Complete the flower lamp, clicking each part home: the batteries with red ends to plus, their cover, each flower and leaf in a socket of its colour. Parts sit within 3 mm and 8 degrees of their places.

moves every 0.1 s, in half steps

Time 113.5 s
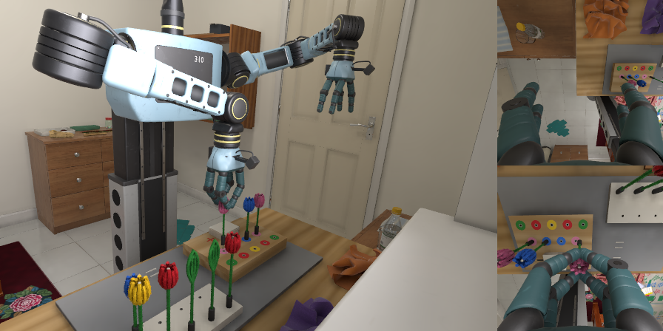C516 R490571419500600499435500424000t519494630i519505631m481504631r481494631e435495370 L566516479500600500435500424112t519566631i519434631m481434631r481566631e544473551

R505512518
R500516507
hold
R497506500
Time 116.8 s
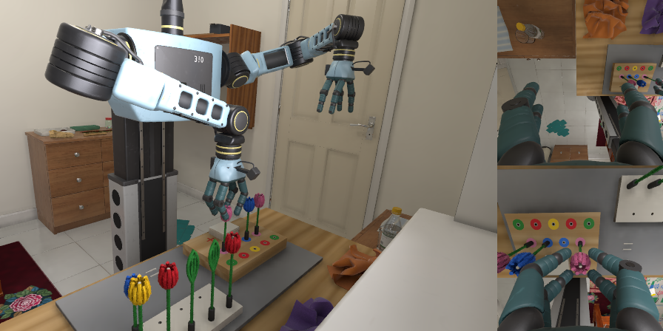C516 R491578421501600500435500424024t519480631i519520631m481520631r481481631e437499371 L566516479500600500435500424112t519566631i519434631m481434631r481566631e544474551

R496498499i500501500m500501500
R497488500
R497476500
R498462499e498478499
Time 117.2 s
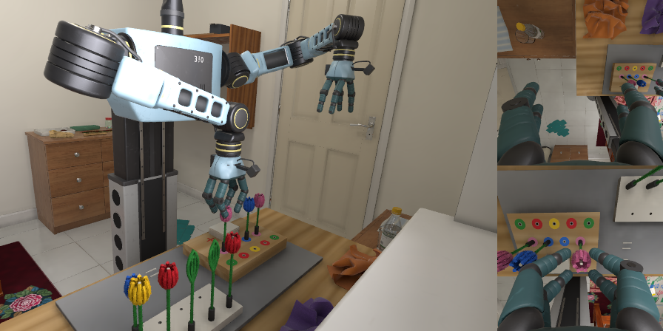C516 R491576421501600500435501424024t519480631i519520631m481520631r481480631e437498371 L566516479500600500435500424112t519566631i519434631m481434631r481566631e544474551

R496458499t500504500i500495500m500495500r500505500e498476499
R491466506e500480500
R485482511t500504500i500495500m500495500r500505500
R480492515t500504500i500495500m500495500r500505500
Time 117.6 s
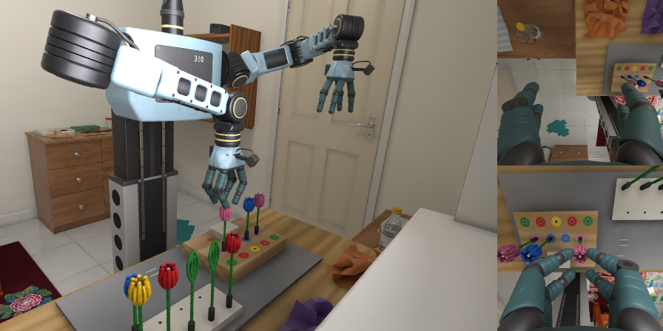C516 R490571422501600500435500424015t519484631i519516631m481516631r481485631e436495370 L566516479500600500435500424112t519566631i519434631m481434631r481566631e544473551

R478498514t500504500i500495500m500495500r500505500
R482500512t500504500i500495500m500495500r500505500
R487504508t500504500i500495500m500495500r500505500
R492512504t500504500i500495500m500495500r500505500
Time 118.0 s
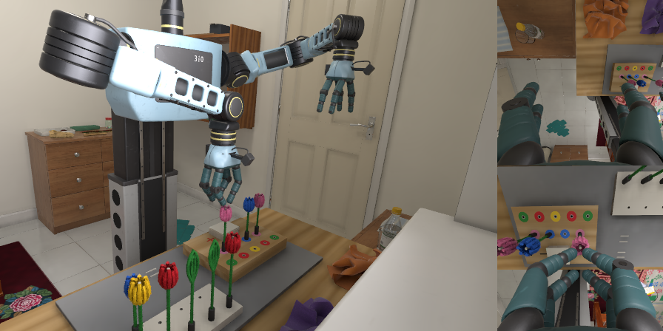C516 R487571423501600500435500424004t519489631i519510631m481510631r481491631e436495370 L566516479500600500435500424112t519566631i519434631m481434631r481566631e544473551

R496522502t500504500i500495500m500495500r500505500
R497528500t500504500i500495500m500495500r500504500
R497530500t500504501r500503500
R496530499t499500500i500500501m500497499r500502499
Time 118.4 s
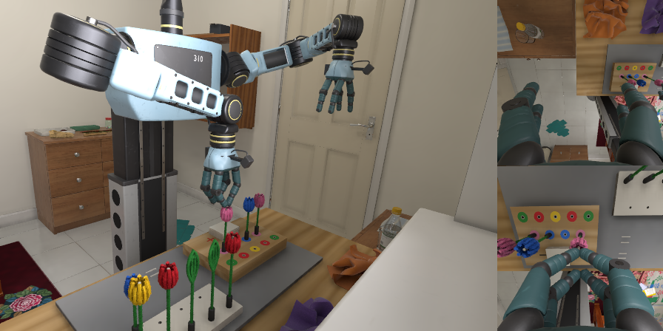C516 R487572424502600499435501424000t519493631i519506630m481507632r481493632e436496370 L565516479500600500435500424112t519566631i519434631m481434631r481566631e544473551

Rt500513494i500481490m500478488r500522488
Rt500524484i500465474m500462471r500538471
Rt500531477i500458460m500456456r500545456
Ri500459462m500456457
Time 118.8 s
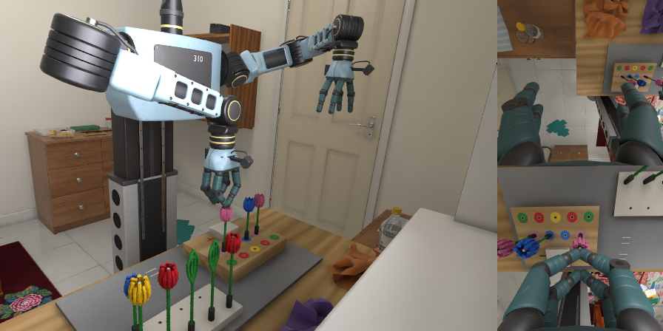C516 R487573424503600499435501424000t519495629i519504628m481505631r481496631e436496370 L566516479500600500435500424112t519566631i519434631m481434631r481566631e544473551

Rt500529479
R496516499t500526483i500462468m500460463r500540463
R496502499t500512493i500479487m500477483r500523483
R492486490t500494501i500504500m500503497r500497497
R486470475t500487502i500514502m500513500r500487500
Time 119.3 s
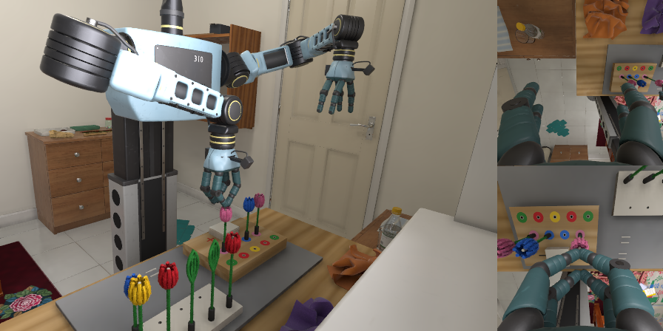C516 R487573423501600499435500424000t519493629i519505629m481506630r481495630e436496370 L566517479500600500435500424112t519566631i519434631m481434631r481566631e544473551

R474464450t500489502r500487501
R459472420
R448488393i500505501
R444500375500500503500
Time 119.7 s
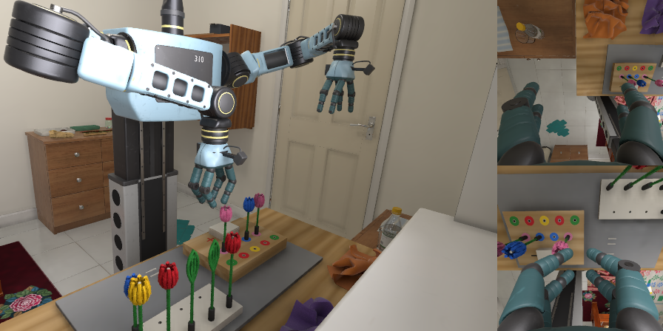C516 R482568412501600500435501424018t519483631i519517631m481517631r481483631e423494366 L566516479500600500435500424112t519566631i519434631m481434631r481566631e544473551

R441508368
R439510364e386496496 Le501498496
R439512364e393496503
R439512364
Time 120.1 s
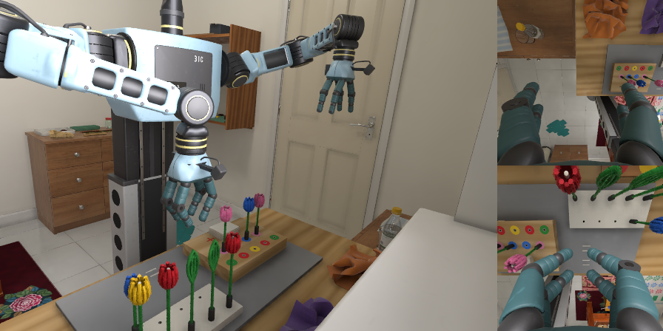C516 R473570390500600501435501424019t519482631i519518631m481518631r481482631e403493365 L566516479500600500435500424112t519566631i519434631m481434631r481566631e544473551

R439512364
R440510363497498500500
R443508372
R448506386
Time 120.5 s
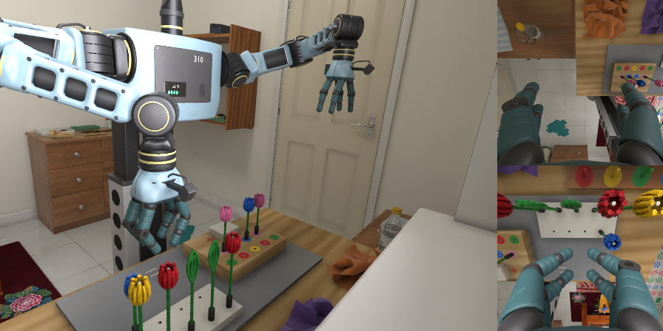C516 R463571368500600501436501423019t519482631i519518631m481518631r481482631e390494367 L566516479500600500435500424112t519566631i519434631m481434631r481566631e544473551

R460508411
R473512442
R486514468
hold
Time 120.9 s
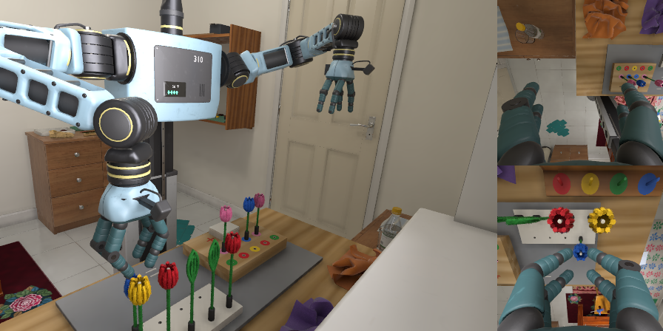C516 R458573356500600500436500423019t519482631i519518631m481518631r481482631e386495368 L566516479500600500435500424112t519566631i519434631m481434631r481566631e544473551

hold
hold
hold
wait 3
R499498504
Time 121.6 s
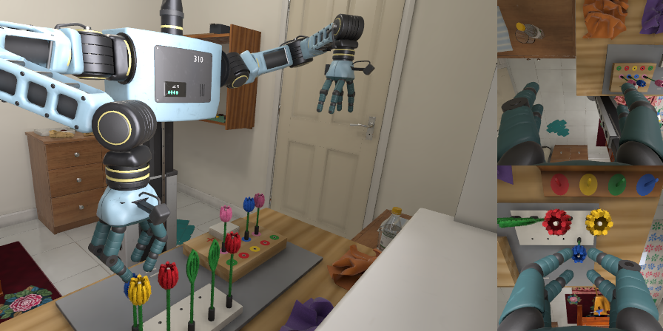C516 R458574355500600500436500423019t519482631i519518631m481518631r481482631e386495368 L566516479500600500435500424112t519566631i519434631m481434631r481566631e544473551

hold
hold
R499500502
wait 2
R500508503
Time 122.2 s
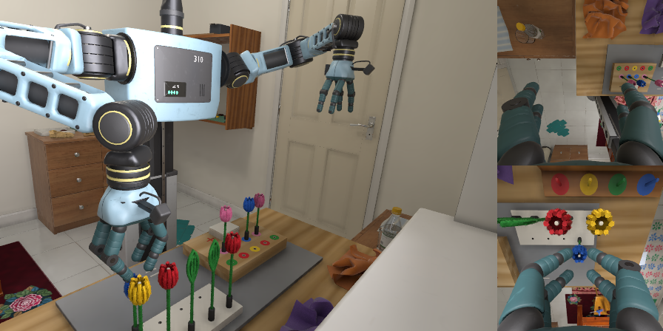C516 R458574355500600500436500423019t519482631i519518631m481518631r481482631e386495368 L566516479500600500435500424112t519566631i519434631m481434631r481566631e544473551

R500518503
R500534503
R499542502t500504500i500496500m500496500r500505500
R499540502
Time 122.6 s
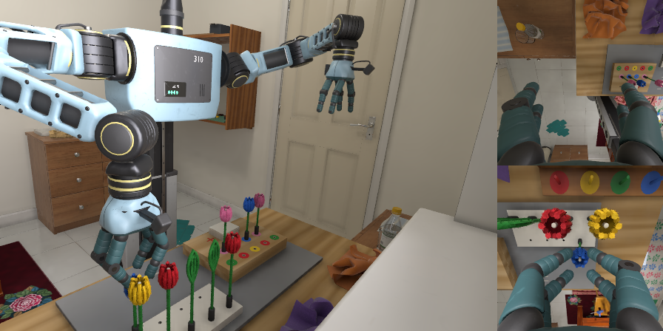C516 R458578356500600500436500423018t519483631i519517631m481517631r481483631e388496367 L566516479500600500435500424112t519566631i519434631m481434631r481566631e544473551

R499530502500500500500t500504500i500496500m500496500
R499518502t500501499i500498499m500498499r500502499
Rt500506498i500491497m500491497r500509497
Rt500502500i500496499m500496499r500504499
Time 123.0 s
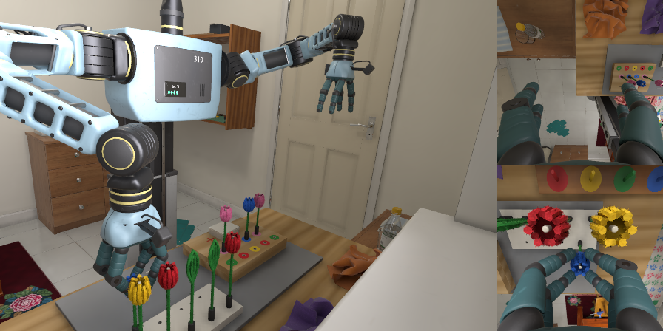C516 R458582356499600500436500423009t519487630i519513630m481513630r481487630e389497367 L566516479500600500435500424112t519566631i519434631m481434631r481566631e544473551

Rt500507498i500489496m500489496r500511496
Rt500512495i500482492m500482492r500518492
Rt500513494i500480490m500480490r500520490
Rt500512494r500518491
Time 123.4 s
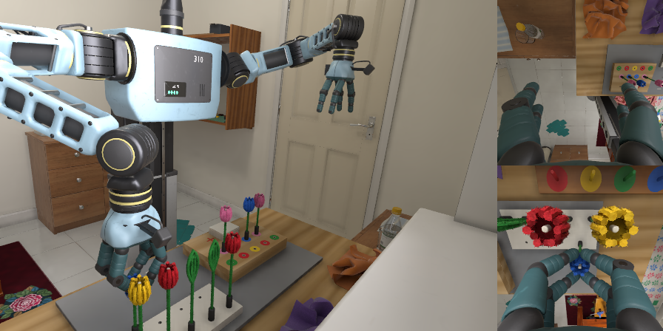C516 R458583356500600500436500423000t519493629i519506628m481506628r481493629e389497367 L566516479500600500435500424112t519566631i519434631m481434631r481566631e544473551

Rt499510496i500485492m500484492
hold
hold
Rt500499503i500502503m500501503r500499503
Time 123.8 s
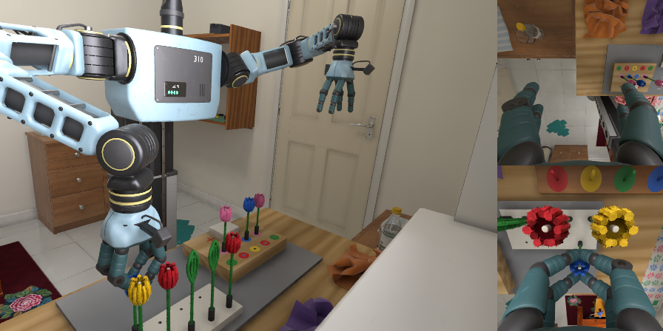C516 R458583356500600500436500423000t518494628i519505628m481505628r481494628e389497367 L566516479500600500435500424112t519566631i519434631m481434631r481566631e544473551

hold
Rt500501502i500501503m500500502r500501502
Rt500503501i500498501m500497501r500503501
Rt500502499i500498499m500498499r500503499
Rt500508496i500489494m500488494r500512494
R497494500t500514493i500480490m500480489r500520489
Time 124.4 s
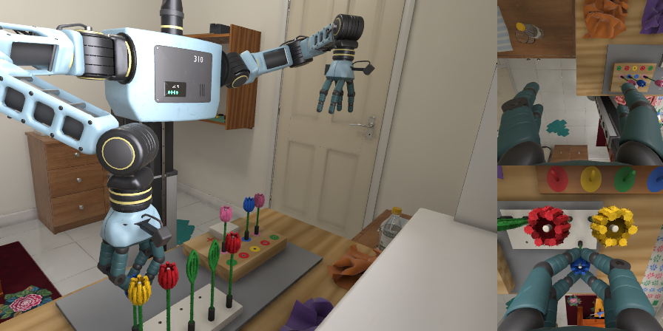C516 R458582356500600500436500423000t519495631i519507631m481506631r481494631e389497367 L566516479500600500435500424112t519566631i519434631m481434631r481566631e544473551

R499480502t500515492i500477488m500477487r500523487
R500460503e493484500
R501440506
R509438519
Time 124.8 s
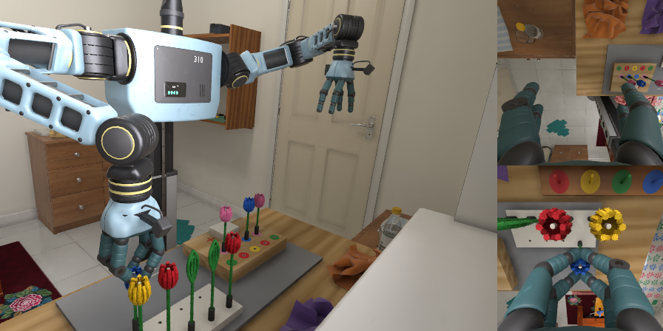C516 R459577356500600500436500423000t519496630i519506631m481505631r481495631e388495367 L566516479500600500435500424112t519566631i519434631m481434631r481566631e544473551

R520450538
R537470562
R554486587
R570494603
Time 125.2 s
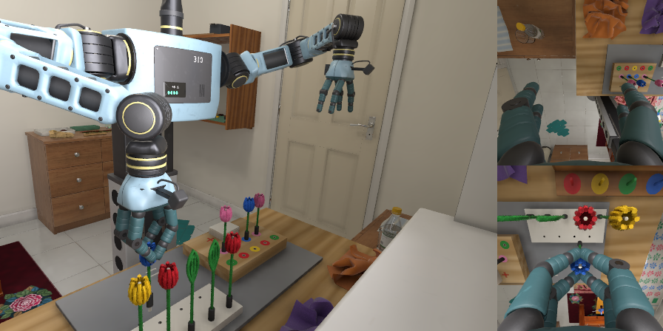C516 R464571364500600500436500423000t519496630i519506631m481505631r481495631e390494367 L565516479500600500435500424112t519566631i519434631m481434631r481566631e544473551

R578498611e592496484
R583500612e604496488
R587500610e612496493
R591500608e621500502
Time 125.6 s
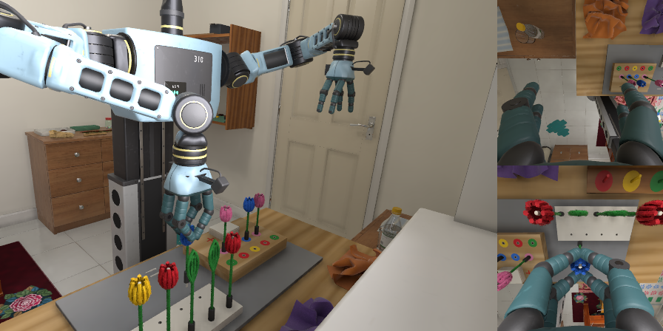C516 R477571382499600500436499423000t519496630i519506631m481505631r481495631e407493364 L566516479500600500435500424112t519566631i519434631m481434631r481566631e544473551

R592498606e624502511
R593498604e625506520
R593498604e623506530
R589498606e620506538
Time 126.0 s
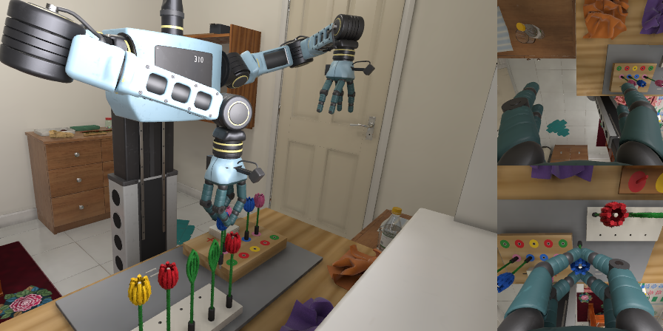C516 R493571399499600500436499423000t519496630i519506631m481505631r481495631e427494367 L566516479500600500435500424112t519566631i519434631m481434631r481566631e544473551

R584500610
R565500609
R540498604
R506498592
